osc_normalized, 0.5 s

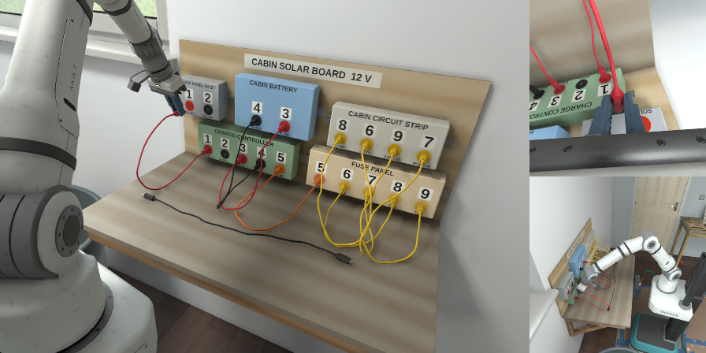R 642 335 206, 41 -3 -91, 7 100 0, 15. Camera -70 -435 547, 75 47 -48, 55 -83 6

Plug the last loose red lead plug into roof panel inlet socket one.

[0.188, 0.133, 0.012, -0.002, -0.002, 0.302, 1.00]
